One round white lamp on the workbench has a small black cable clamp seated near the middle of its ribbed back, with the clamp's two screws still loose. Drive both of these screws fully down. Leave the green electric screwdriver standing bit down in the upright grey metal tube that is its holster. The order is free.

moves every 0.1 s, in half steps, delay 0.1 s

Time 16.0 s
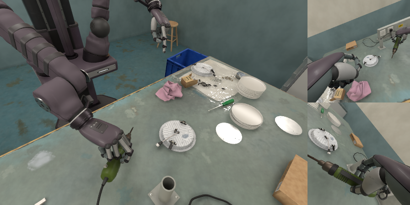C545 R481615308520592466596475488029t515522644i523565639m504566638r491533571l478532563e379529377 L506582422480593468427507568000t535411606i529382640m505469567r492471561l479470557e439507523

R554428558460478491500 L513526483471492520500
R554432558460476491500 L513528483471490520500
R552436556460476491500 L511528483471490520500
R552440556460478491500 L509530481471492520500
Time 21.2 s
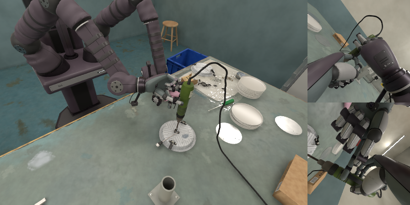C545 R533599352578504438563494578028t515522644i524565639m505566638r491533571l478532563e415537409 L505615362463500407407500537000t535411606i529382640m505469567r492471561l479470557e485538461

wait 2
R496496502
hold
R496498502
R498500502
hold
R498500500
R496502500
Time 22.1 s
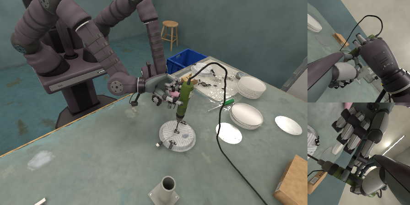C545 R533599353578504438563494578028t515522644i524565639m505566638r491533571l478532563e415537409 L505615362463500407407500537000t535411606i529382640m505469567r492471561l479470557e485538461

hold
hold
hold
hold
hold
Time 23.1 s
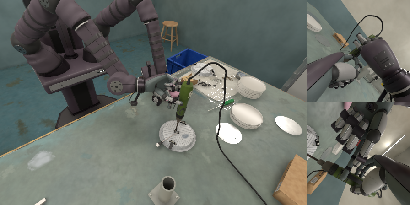C545 R533598353578504438563494578028t515522644i524565639m505566638r491533571l478532563e415536409 L505615362463500407407500537000t535411606i529382640m505469567r492471561l479470557e485539461

R498496500
R498500500
hold
R498500502
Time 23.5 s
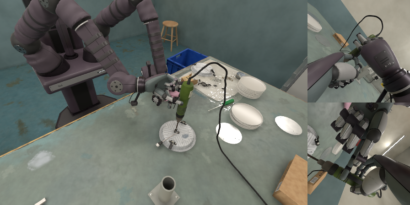C545 R533599353578504438563494578028t515522644i524565639m505566638r491533571l478532563e415537409 L505615362463500407407500537000t535411606i529382640m505469567r492471561l479470557e485538461

R498500502
hold
hold
R496496500
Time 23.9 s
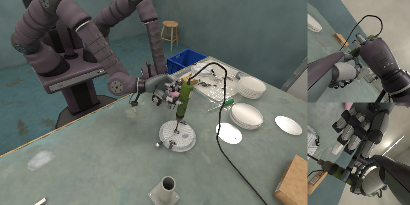C545 R533599353578504438563494578028t515522644i524565639m505566638r491533571l478532563e415537409 L505615362463500407407500537000t535411606i529382640m505469567r492471561l479470557e485538461

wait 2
R502498498502500504500 L506498496
R508502497502500506500 L515496493
R512504495503500508500 L523496489
R510506495503500508500 L527496490
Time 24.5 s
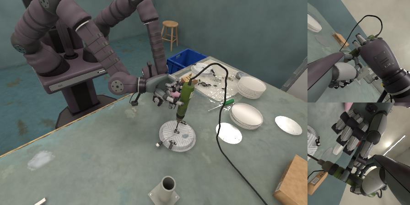C545 R534600352578506438563495578028t515522644i524565639m504566638r491533571l478532563e416537408 L508614361463500407407500537000t535411606i529382640m505469567r492471561l479470557e485539461

L525496490
R500504498 L521496491
hold
L506498498
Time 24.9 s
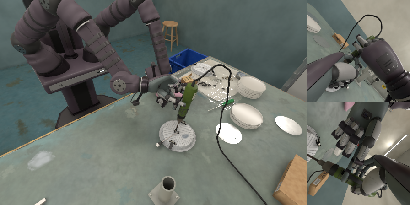C545 R536600352578509438563495578028t514522644i523565639m504566638r491533571l478532563e416538408 L511614359463500407407500537000t535411606i529386642m505469567r492471561l479470557e486540461

Li500495498
Li500494498
Li501493498
Li501492497
Li501492497
Li500492497
L502498498i500491496
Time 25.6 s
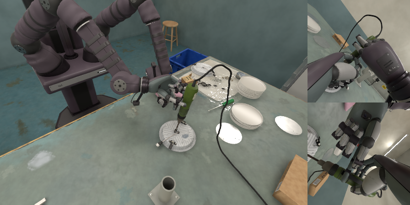C545 R536600352578509438563495578028t514522644i523565639m504566638r491533571l478532563e416538408 L511614359463500407407500537000t535411606i530386641m505469567r492471561l479470557e486540460

L508498497i500490496
L510498497
L510498497i501490496
R494506502 Li501490496
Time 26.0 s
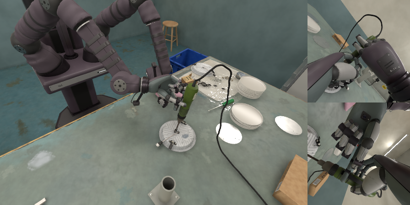C545 R536600352578509438563495578029t514522644i523565639m504566638r491533571l478532563e416538408 L512614359463500407407500537000t535411606i529385641m505469567r492471561l479470557e486541460

L506496498500498500500i501489495
R492502499 Li501488495
hold
hold
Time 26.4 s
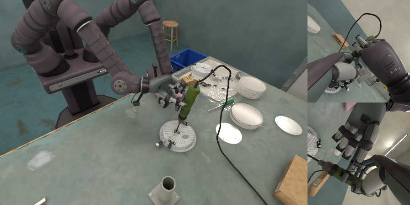C545 R536600352578509438563495578027t513524644i523564639m504567639r491533571l478532563e416538408 L513614358463500407407500537000t535411606i529383640m505469567r492471561l479470557e486541460

hold
R492500499 L496496504
R492498499 L487496507
R492496499 L479496511
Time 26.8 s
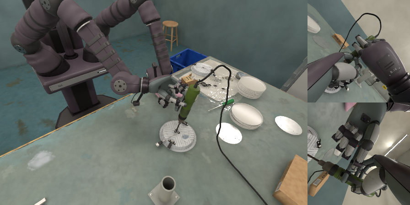C545 R536600352578509438563495578027t513524644i523564639m505567639r491533571l478532563e416538408 L512614359463500407407500537000t535411606i529382640m505469567r492471561l479470557e486540460

R492494499 L477496513
R494492500 L477498513
L479498513
L483498511i501501500
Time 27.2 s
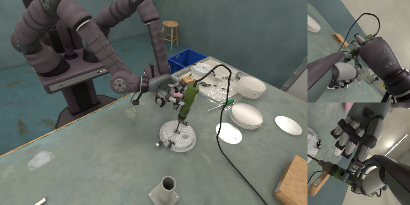C545 R535600352577510438563496577027t514524644i523564639m505567639r491533571l478532563e415537408 L508614361463500407407500537000t535411606i530373636m505469567r492471561l479470557e486539461

R498494500 Li500507503
Li499508503
Li499506503
hold
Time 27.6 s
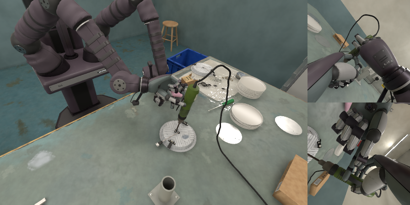C545 R535600351578510438563496578027t514524644i524564639m505567639r491533571l478532563e415537408 L507614361463500407407500537000t535411606i529382640m505469567r492471561l479470557e485539461

hold
R496490502 L497492516
R496486502 L496484532e493484514
R496478502 L497478550
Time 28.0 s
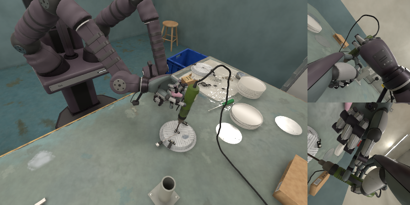C545 R535599351578510438563496578027t514524644i524564639m505566639r491533571l478532563e415537408 L507613363464500407407500536000t535411606i529382640m505469567r492471561l479470557e485538462

R496474502 L496474558
R492472503498500496500 L496476556
R486474505497500492500 L497478548
R484478507497500490500 L496484532
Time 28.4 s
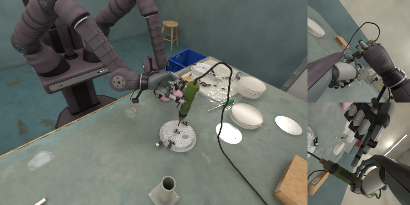C545 R535596352578508438563495578027t515524644i524565639m505566639r491533571l478532563e414535409 L507610372464500407407500536000t535411606i529382640m505469567r492471561l479470557e484533468

R484482505497500492500 L497490518
R488486503496500494500
R492488501
R494492502 L496498502
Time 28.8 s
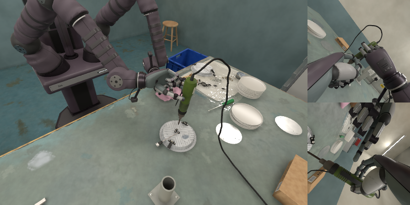C545 R533593353578504437563494578027t515524644i524564639m505566639r491533571l478532563e413534409 L507609374464500407407500536000t535411606i529382640m505469567r492471561l479470557e483532470

hold
hold
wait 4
R495484492500502498500
R493470480
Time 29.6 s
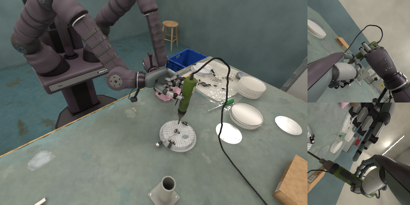C545 R533593353578504437563494578027t515524644i524564639m505566639r491533571l478532563e413534409 L507609374463500407407500537000t535411606i529382640m505469567r492471561l479470557e483532470

R488448463498506498500
R483432449498506500500
R480420439498508500500
R479412428500510500500
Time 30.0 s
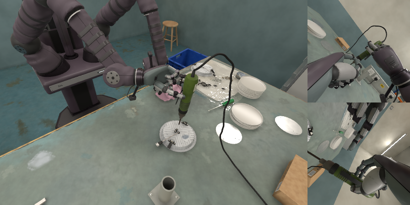C545 R531583345576503435566495575027t515524644i524564639m505566639r491533571l478532563e409530408 L507609374463500407407500537000t535411606i529382640m505469567r492471561l479470557e483532470

R477416418500512500500
R476422412498512500500
R472434404498512500500
R471446400498514500500
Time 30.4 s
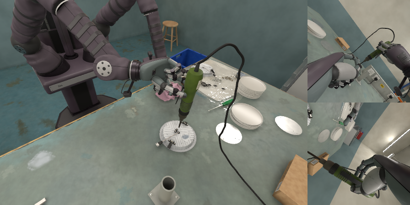C545 R527571330571503429571496571027t515524644i524564639m505566639r491533571l478532563e404528404 L507609374463500407407500537000t535411606i529382640m505469567r492471561l479470557e483532470

R469460394498514500500
R469470392498516500500e504522466
R469480388498516500500e511530463
R469488390498514500500
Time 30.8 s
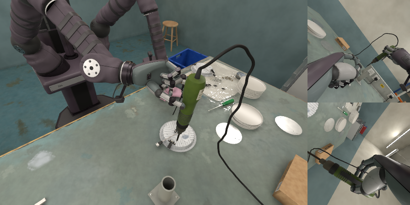C545 R522566311564503423577497564027t515524644i524564639m505566639r491533571l478532563e404530398 L507609374464500407407500536000t535411606i529382640m505469567r492471561l479470557e483532470

R471500396498514500500
R472510402498514500500
R477518420498512500500
R480518437
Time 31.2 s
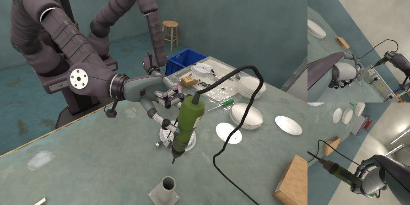C545 R517568293557503418582498557027t515524644i524564639m505566639r491533571l478532563e405537391 L507609374464500407407500536000t535411606i529382640m505469567r492471561l479470557e483532470

R485514459498506498500
R490508473
hold
hold
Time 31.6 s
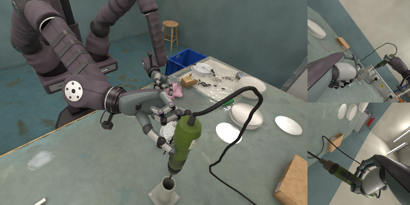C545 R516570288556502417583498556027t515524644i524564639m505566639r491533571l478532563e406540388 L507609374464500407407500536000t535411606i529382640m505469567r492471561l479470557e483532470

R496496500
hold
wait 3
R498508502
R498524504
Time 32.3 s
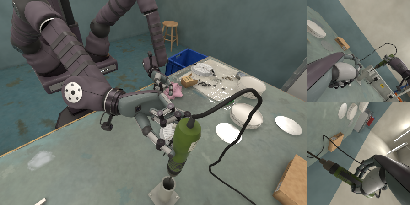C545 R515570288556502417583498556027t515524644i524564639m505566639r491533571l478532563e406540388 L507609374463500407407500537000t535411606i529382640m505469567r492471561l479470557e483532470

R498548504
R496564502
R496574502
R496572502
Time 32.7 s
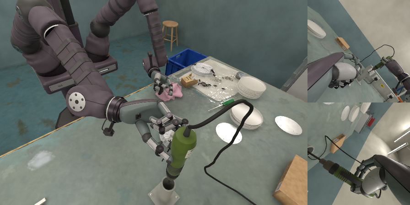C545 R515580288556502417583498556027t515524644i524564639m505566639r491533571l478532563e408544387 L507609374463500407407500537000t535411606i529382640m505469567r492471561l479470557e483532470

R498564502
R498550500
R498540500
R498532502
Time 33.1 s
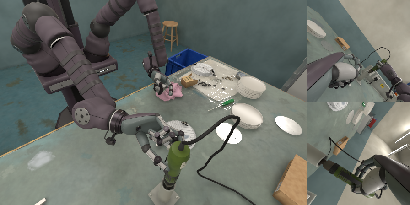C545 R515591288556502417583498556026t515524644i524564639m505566639r491533571l478532563e411549386 L507609374463500407407500537000t535411606i529382640m505469567r492471561l479470557e483532470

R498532502
R498532502500500500500
R498530502
R498528502
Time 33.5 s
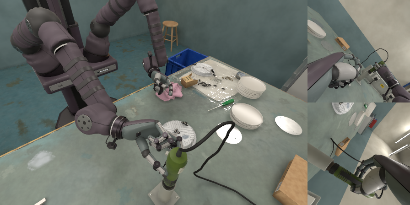C545 R515597288556502417583498556026t515524644i524564639m505566639r491533571l478532563e412551385 L507609374463500407407500537000t535411606i529382640m505469567r492471561l479470557e483532470

R498526502
R498520500
R498512500
R498506502
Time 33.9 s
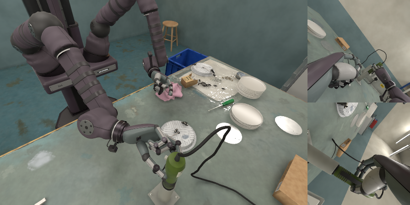C545 R515601288555502417583498555026t515524644i524564639m505566639r491533571l478532563e413554385 L507609374463500407407500537000t535411606i529382640m505469567r492471561l479470557e483532470

hold
hold
hold
Rt498506497i499492497m500491496
Rt499502499i500497499m500497499
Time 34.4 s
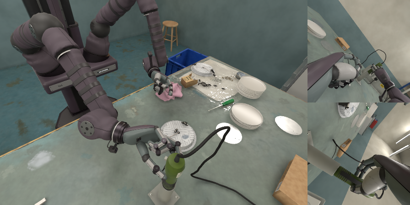C545 R516601288555502417583498555027t515523644i523564639m505565638r491533571l478532563e413554384 L507609374463500407407500537000t535411606i529382640m505469567r492471561l479470557e483532470

Rt500499500i500502500m500502500
Rt500499500i500505501m500506501
R496498500t500497500i500506501m500507501
Rt500479496i500517501m500519501
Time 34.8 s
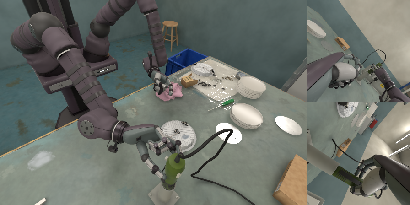C545 R515601288556502417583498556037t515519643i524569639m505571639r491533571l478532563e413554385 L507609374463500407407500537000t535411606i529382640m505469567r492471561l479470557e483532470

Ri500519501m501522501
Rt500488497i500512501m501513501
R502500498498500502500t499499499i500501501m501501501
R504498496496500502500t500503500i500494500m501493501
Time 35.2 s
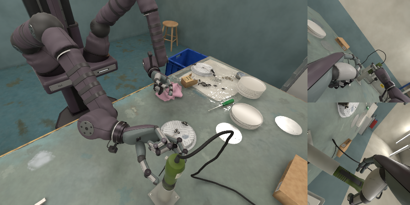C545 R516601288556502417583498556068t515503640i524584641m506588640r491533571l478532563e413554384 L507609374463500407407500537000t535411606i529382640m505469567r492471561l479470557e483532470

R506498494494500502500t500502500i500494500m500491500
R504496494
R502498496t500501500
R500498498m500499500
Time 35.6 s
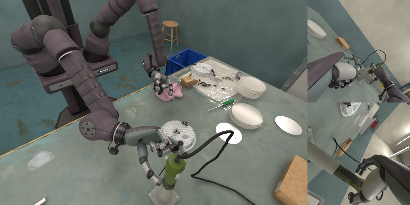C545 R517601287556500417583500556059t515505640i524578641m506579640r491533571l478532563e414556384 L507609374463500407407500537000t535411606i529382640m505469567r492471561l479470557e483532470

hold
hold
hold
Rt501508500i497492500m498492500
Rt503525500i500494502m497494503
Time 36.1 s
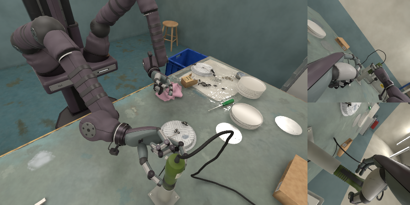C545 R517601287556500417583500556049t516510640i522574641m505574640r491533571l478532563e414556384 L507609374463500407407500537000t535411606i529382640m505469567r492471561l479470557e483532470

Rt503525500i500486497m498487496
Rt502520499i500486497m500487496
Rt503521497i499487496m501487495
Rt502525496i499487496m501487495
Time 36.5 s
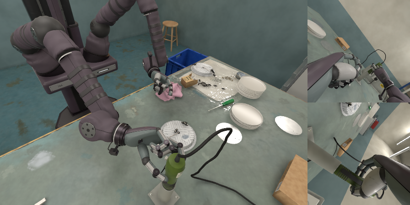C545 R517601287555500417583500555030t518522642i523566640m504566639r491533571l478532563e414556384 L507609374463500407407500537000t535411606i529382640m505469567r492471561l479470557e483532470

Rt502525496i499487496m501487495
Rt501525496
Rt500526495m500488495
Rt499527495
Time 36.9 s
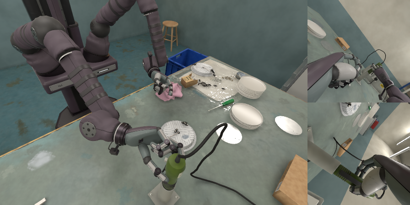C545 R517601287556500417583500556029t518521644i523565639m504565638r491533571l478532563e414556384 L507609374463500407407500537000t535411606i529382640m505469567r492471561l479470557e483532470

Rt498526495
hold
hold
hold
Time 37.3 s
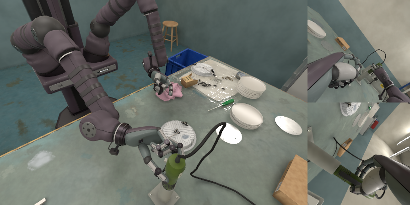C545 R517601287556500417583500556028t517521644i523565639m503565638r491533571l478532563e414556384 L507609374463500407407500537000t535411606i529382640m505469567r492471561l479470557e483532470

R498494502
R498480502
R498460502
R498428502
R498398502498500498500 L498496502
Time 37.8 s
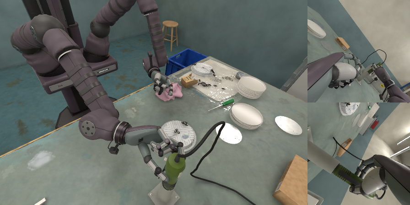C545 R517595287555500417583500555028t517521644i523565639m504565638r491533571l478532563e413554385 L507609374463500407407500537000t535411606i529382640m505469567r492471561l479470557e483532470

R496378502
R498370504e479452515
R501370516500498500500e479450521
R506382536500494500500
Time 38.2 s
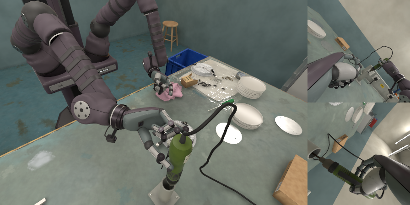C545 R517574288556500417583500556028t517521644i523564639m504564638r491533571l478532563e409545387 L507609374463500407407500537000t535411606i529382640m505469567r492471561l479470557e483532470

R511416569500490498500
R518452597500486498500
R524488618500484498500
R526508624500482500500
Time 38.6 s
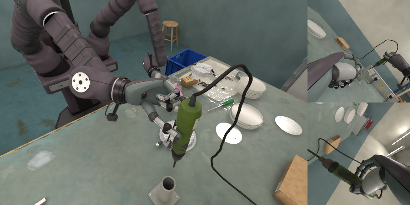C545 R520567301561500421579500561028t517521644i523564639m504564638r491533571l478532563e406535394 L507609374463500407407500537000t535411606i529382640m505469567r492471561l479470557e483532470

R526520624498482500500
R524528622500482500500
R524532620500482500500
R524538618500484500500
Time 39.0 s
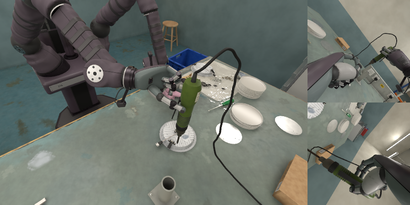C545 R526572325570500429571500570028t517521644i523564639m504564638r491533571l478532563e406531401 L507609374463500407407500537000t535411606i529382640m505469567r492471561l479470557e483532470

R524544616500484500500
R524550614500484498500
R519558602500486500500
R517564583500488500500
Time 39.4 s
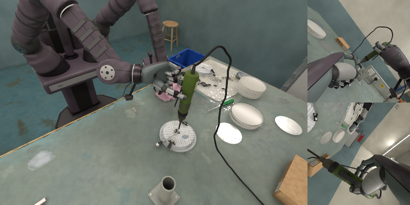C545 R531580342575500434566500575028t517521644i523564639m504564638r491533571l478532563e408530407 L507609374463500407407500537000t535411606i529382640m505469567r492471561l479470557e483532470

R508562555500492500500
R504558530
R499544510
R498528502
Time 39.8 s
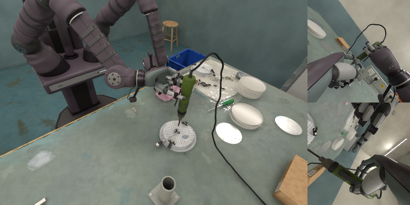C545 R532591349577500437563500577028t517521644i523564639m504564638r491533571l478532563e412534409 L507609374463500407407500537000t535411606i529382640m505469567r492471561l479470557e483532470

hold
hold
hold
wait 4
R496502502500498500500 L493504485
